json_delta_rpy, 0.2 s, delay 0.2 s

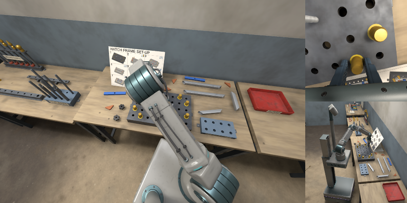R 445 459 70, 1 0 -100, -11 99 0, 34. Base. Head 26 56. Camera -13 182 725, 50 25 -83, 44 -90 0

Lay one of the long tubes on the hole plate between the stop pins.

{"arm": {"position": {"x": 28.6, "y": -33.1, "z": 17.5}, "rotation": {"roll": 0.1, "pitch": 0.3, "yaw": -8.9}}}
